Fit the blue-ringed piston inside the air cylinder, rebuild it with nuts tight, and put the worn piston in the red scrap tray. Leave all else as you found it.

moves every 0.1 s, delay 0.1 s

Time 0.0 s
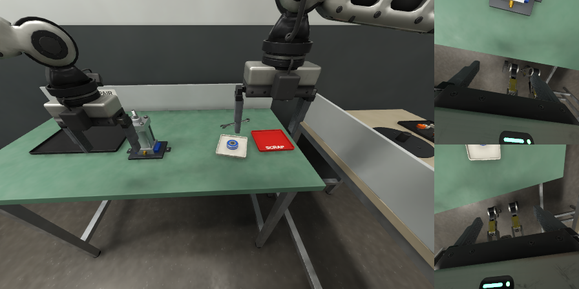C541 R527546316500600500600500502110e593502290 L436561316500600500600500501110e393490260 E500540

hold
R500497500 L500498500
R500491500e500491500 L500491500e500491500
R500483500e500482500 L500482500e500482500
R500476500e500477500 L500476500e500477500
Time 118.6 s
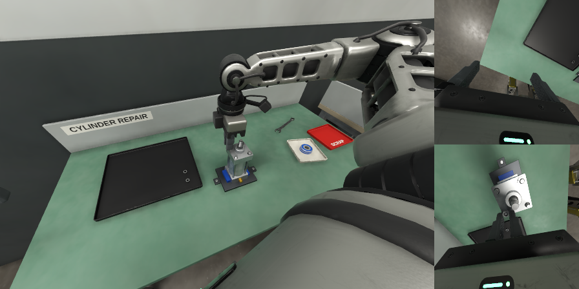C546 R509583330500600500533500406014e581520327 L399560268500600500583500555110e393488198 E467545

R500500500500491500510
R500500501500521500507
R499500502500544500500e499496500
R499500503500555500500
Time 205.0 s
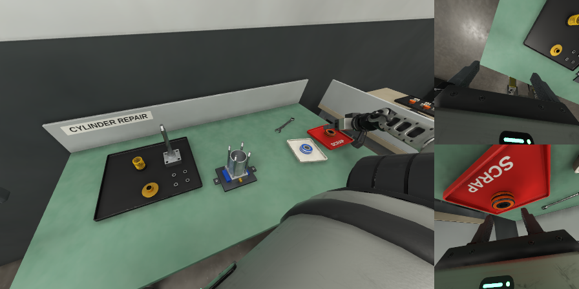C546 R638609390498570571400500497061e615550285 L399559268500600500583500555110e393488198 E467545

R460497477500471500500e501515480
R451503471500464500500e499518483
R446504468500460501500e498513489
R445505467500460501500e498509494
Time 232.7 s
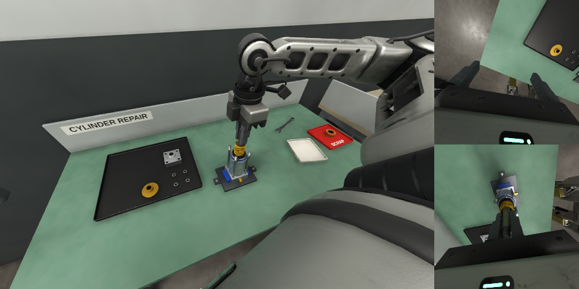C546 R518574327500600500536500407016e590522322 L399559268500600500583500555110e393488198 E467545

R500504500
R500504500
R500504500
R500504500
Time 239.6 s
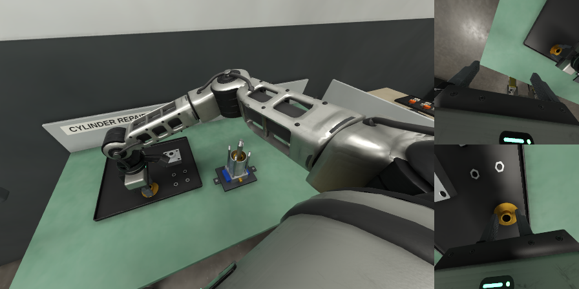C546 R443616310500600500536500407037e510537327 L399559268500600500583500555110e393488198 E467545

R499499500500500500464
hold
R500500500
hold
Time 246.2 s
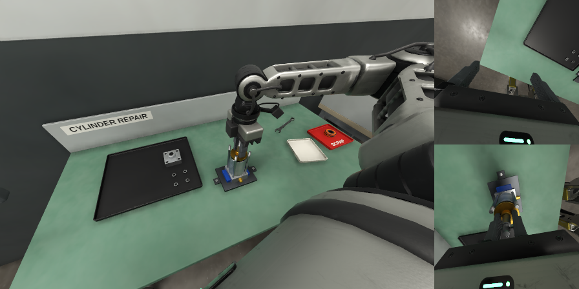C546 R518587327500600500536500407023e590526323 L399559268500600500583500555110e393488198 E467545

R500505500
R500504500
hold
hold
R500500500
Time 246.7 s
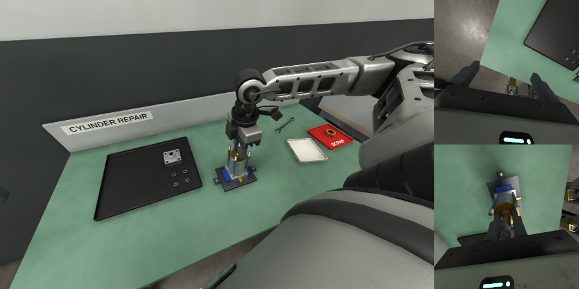C546 R518589328500600500536500407023e590526323 L399559268500600500583500555110e393488198 E467545

hold
hold
hold
R500500500500500500513
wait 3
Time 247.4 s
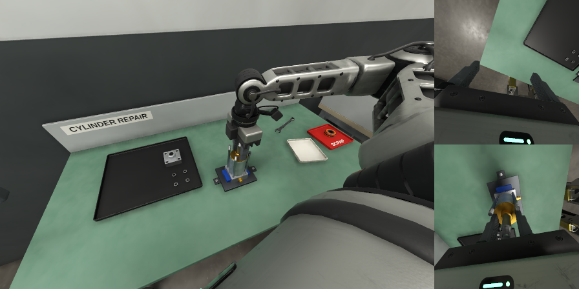C546 R518589328500600500536500407036e590526323 L399559268500600500583500555110e393488198 E467545

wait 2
R500487500
R500474500
R500467499
R500466499
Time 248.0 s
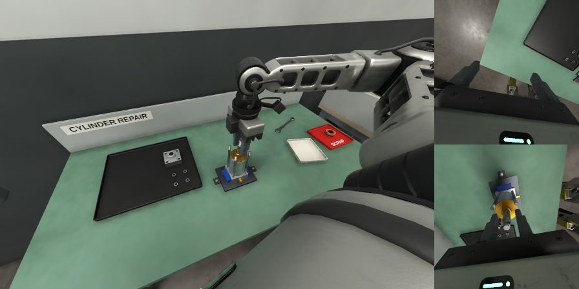C546 R518582327500600500536500407036e590524322 L399559268500600500583500555110e393488198 E467545

R498467501
R495472502500500500540
R487486504500500500540
R478501506500500500531
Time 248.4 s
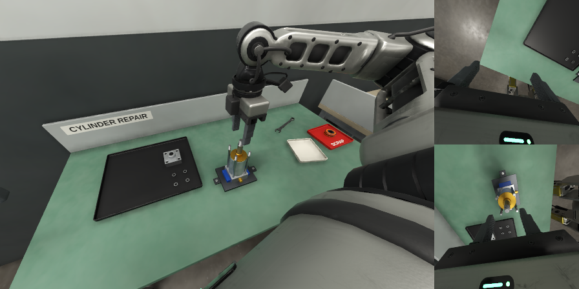C546 R517569328500600500536500407070e589521323 L399559268500600500583500555110e393488198 E467545

R467515510e469492517
R459525513
R452531514
R449534515
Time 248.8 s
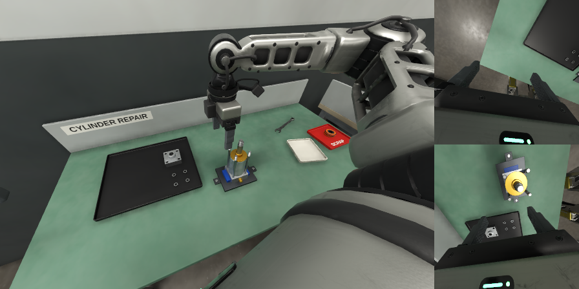C546 R502576332500600500536500407085e576518329 L399559268500600500583500555110e393488198 E467545

R447535516
R447535516
R447535515
R448534515
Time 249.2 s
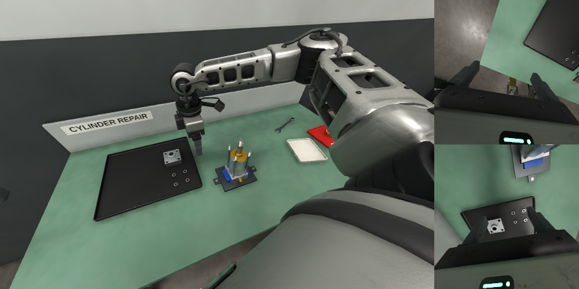C546 R479591338501600500536500407085e553522336 L399559268500600500583500555110e393488198 E467545

R451532515e448516497
R457528514
R466522510
R476516507
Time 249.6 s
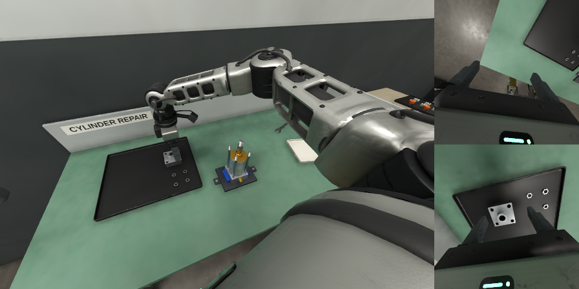C546 R461603343501600500536500407085e530530335 L399559268500600500583500555110e393488198 E467545

R487509505
R496503502
hold
hold
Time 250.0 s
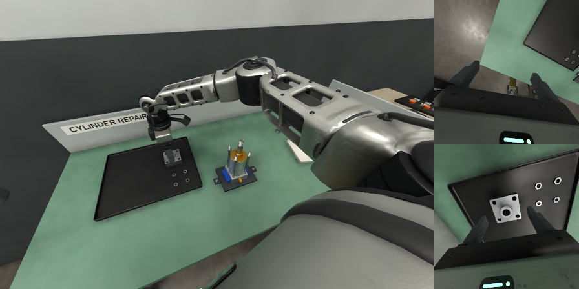C546 R454607345500600500536500407085e523533333 L399559268500600500583500555110e393488198 E467545

hold
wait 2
R500510500
R500519501
R501522500
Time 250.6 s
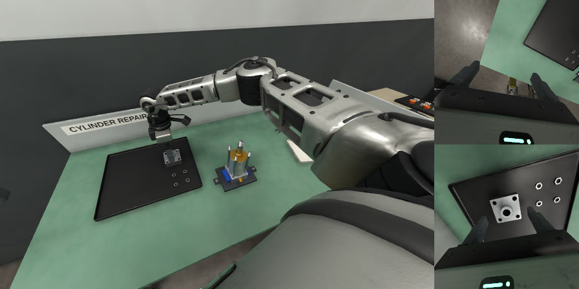C546 R454608345500600500536500407085e523534333 L399559268500600500583500555110e393488198 E467545

R501518500
R500515500
R500512500
hold
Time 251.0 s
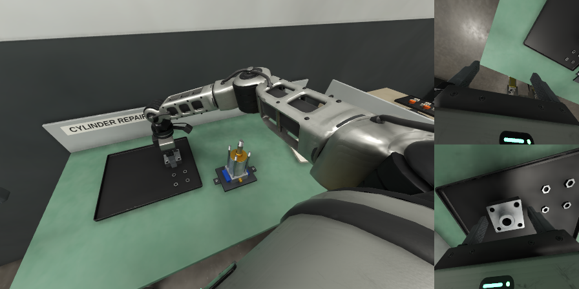C546 R455617345500600500536500407085e522538332 L399559268500600500583500555110e393488198 E467545

R500502500
hold
R500500500500501500460
R500500500500501500460
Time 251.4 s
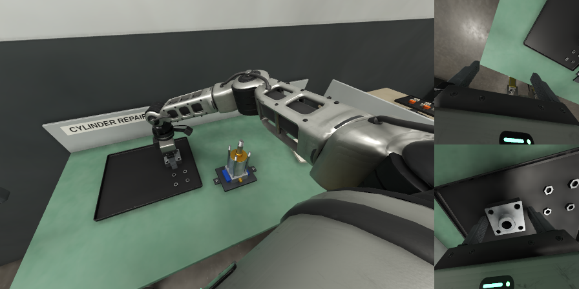C546 R454618345500600500536500407085e521539332 L399559268500600500583500555110e393488198 E467545

R500500500500500500460
R500500500500500500490
R500500500500500500490
R500500500500500500490
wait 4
R501485500
R505471499
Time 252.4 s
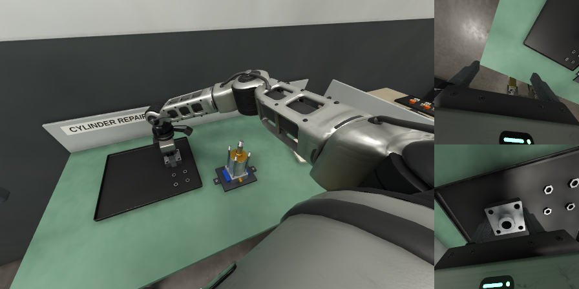C546 R454618345500600500536500407064e521539332 L399559268500600500583500555110e393488198 E467545

R517461495
R530460491
R539459489
R544460486
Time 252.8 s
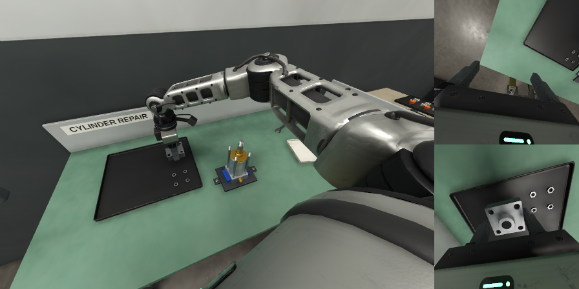C546 R460606344500600501536501407064e531531335 L399559268500600500583500555110e393488198 E467545

R546461485
R547461486
R548461486e550480492
R548462486
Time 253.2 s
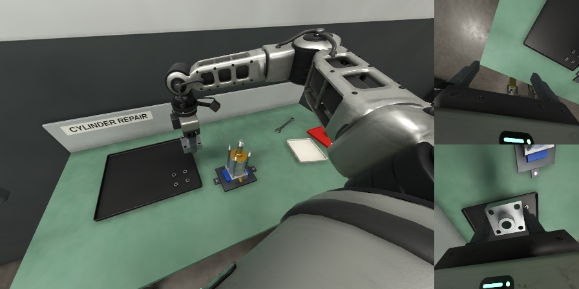C546 R481587338499600501536501407064e553522336 L399559268500600500583500555110e393488198 E467545

R549464485
R550467485
R548472486
R543478487
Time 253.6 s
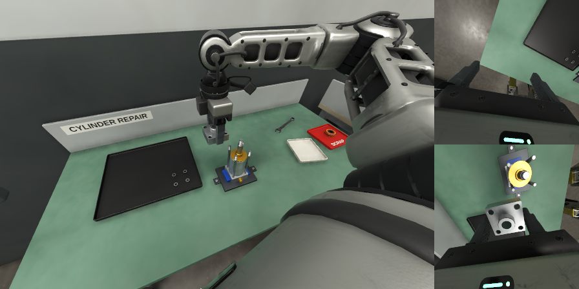C546 R499573333499600501536501407064e574517330 L399559268500600500583500555110e393488198 E467545

R533489490
R524500493
R514509496
R506514498
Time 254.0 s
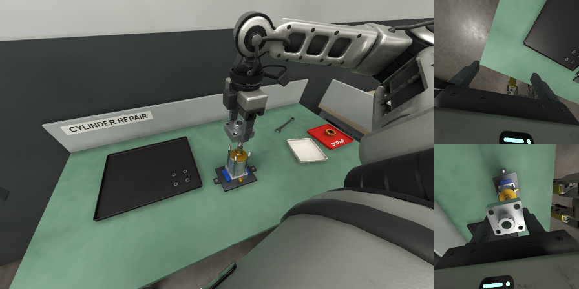C546 R516567328500600501536501407064e588520323 L399559268500600500583500555110e393488198 E467545

R502510500
R500503500
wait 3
R500500500
hold
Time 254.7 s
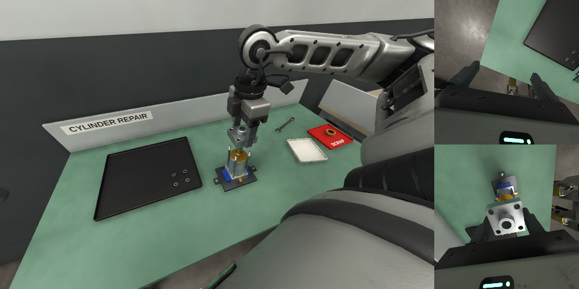C546 R518571327500600500536500407064e590521322 L399559268500600500583500555110e393488198 E467545

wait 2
R500500500
R500503500
R500505500
R500505500
R500505500
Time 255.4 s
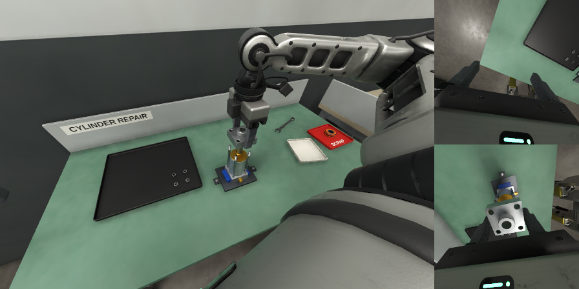C546 R518572327500600500536500407064e590522322 L399559268500600500583500555110e393488198 E467545

R500505500
R500505500
R500505500
R500505500
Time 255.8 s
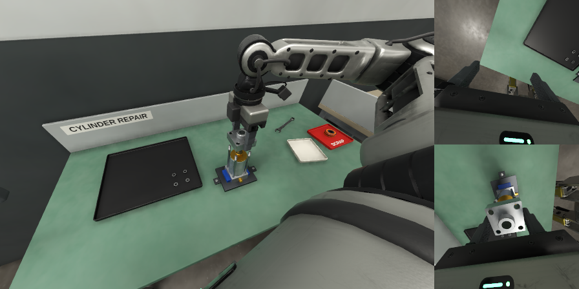C546 R518575327500600500536500407064e590523322 L399559268500600500583500555110e393488198 E467545

R500505500
R500504500
R500504500
R500505500
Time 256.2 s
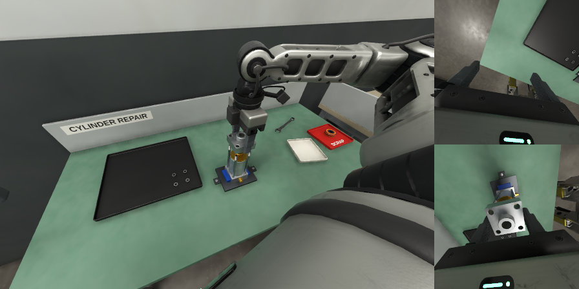C546 R518577328500600500536500407064e590523322 L399559268500600500583500555110e393488198 E467545

R500505499
R500505499
R500505500
R500505500
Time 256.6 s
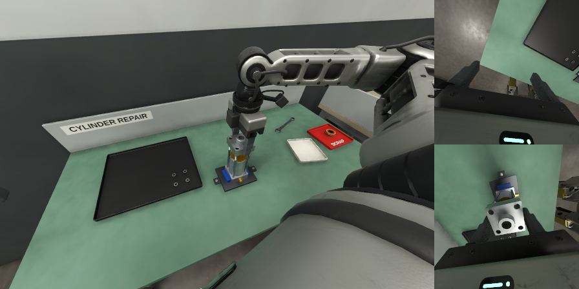C546 R518579327500600500536500407064e590524322 L399559268500600500583500555110e393488198 E467545

R500505500
R500505500
R500505500
R500505500
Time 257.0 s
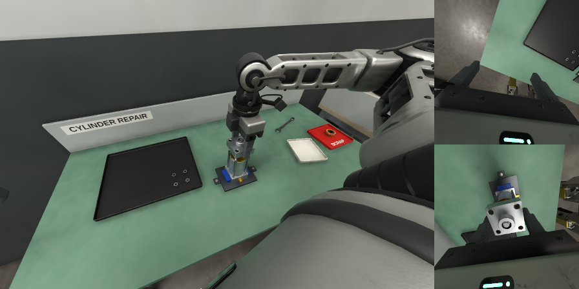C546 R518582327500600500536500407064e590525322 L399559268500600500583500555110e393488198 E467545

R500505500e500498500
R500505500
R500504500
R500505500
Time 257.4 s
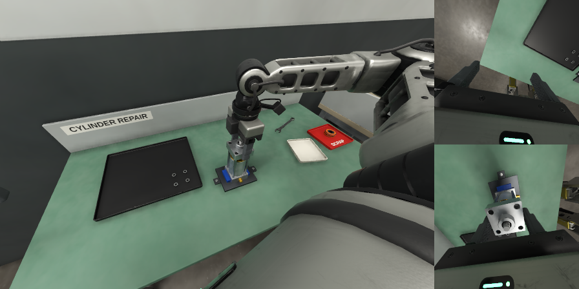C546 R518584328500600500536500407064e590525322 L399559268500600500583500555110e393488198 E467545

R500505500
R500505500
R500505500
R500505500
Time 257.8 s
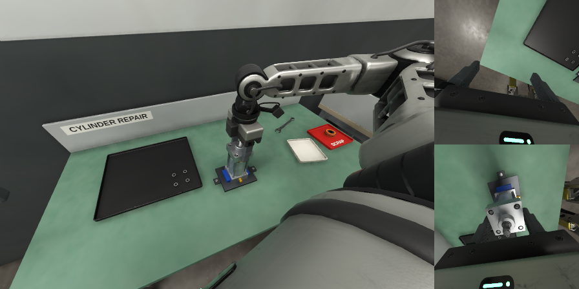C546 R518587327500600500536500407064e590525322 L399559268500600500583500555110e393488198 E467545

R500505500
R500503500
hold
hold
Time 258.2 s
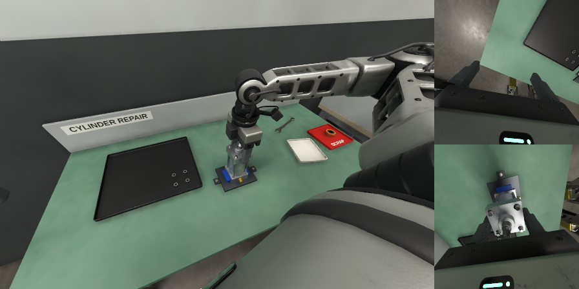C546 R518589328500600500536500407064e590526323 L399559268500600500583500555110e393488198 E467545

R500501500500500500521
hold
hold
hold
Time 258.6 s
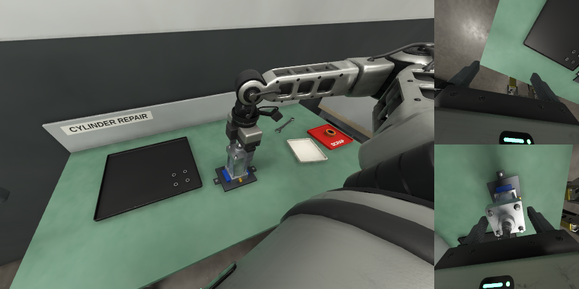C546 R518589328500600500536500407085e590526323 L399559268500600500583500555110e393488198 E467545

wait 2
R500486499
R500473499
R500466500
R500466500
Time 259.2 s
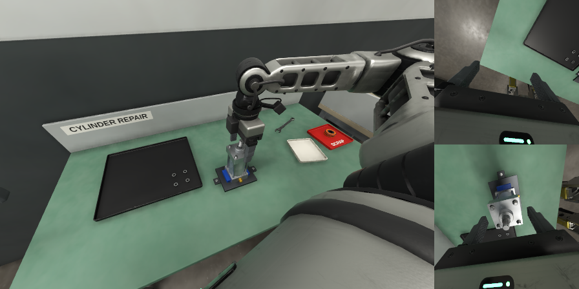C546 R518582327500600500536500407085e590525322 L399559268500600500583500555110e393488198 E467545

R499468500
R496472500499499500460
R489487498499496500460e489490506
R480503497500493500460e481491511
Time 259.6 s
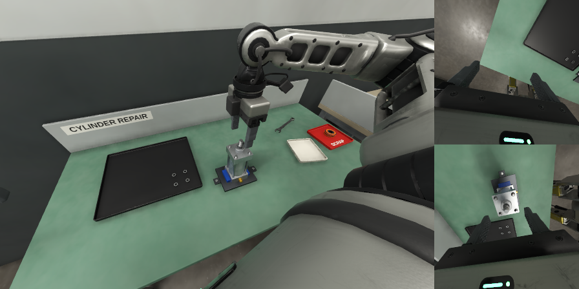C546 R517569327500600500537500407058e589521322 L399559268500600500583500555110e393488198 E467545

R472520495500490500481e473494515
R465531494500488500500e465499519
R459538493500487500500
R455542492500486500500
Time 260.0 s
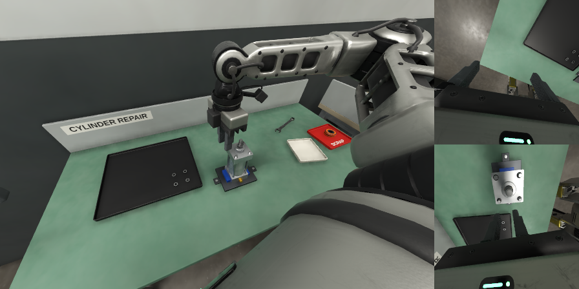C546 R506576325500600500549500413026e578519329 L399559268500600500583500555110e393488198 E467545

R454544492500485501500
R455543492500484501500
R457540492501485501500
R461536493501487501500
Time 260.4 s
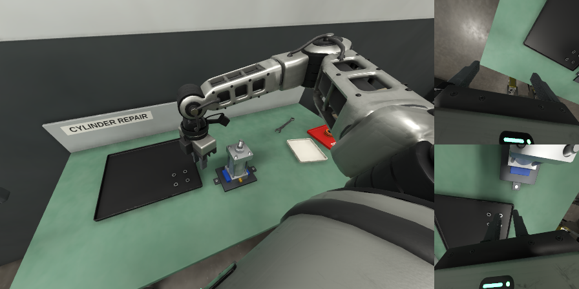C546 R487595322501600499567499426026e556524336 L399559268500600500583500555110e393488198 E467545

R470528495500490501500e466513501
R479520496500493501500e475509498
R488511498
R496504500500499500500
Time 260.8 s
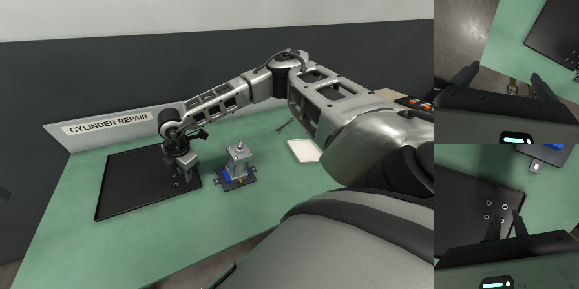C546 R473608318500600500578500437026e540530336 L399559268500600500583500555110e393487198 E467545

hold
hold
hold
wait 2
R501512500
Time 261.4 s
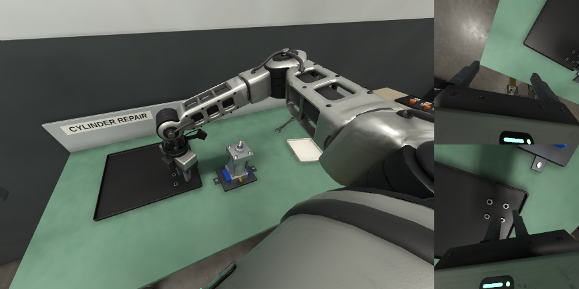C546 R473608319500600500578500438026e539531336 L399559268500600500583500555110e393488198 E467545

R501524500
R501525501
R500518501
R500509500
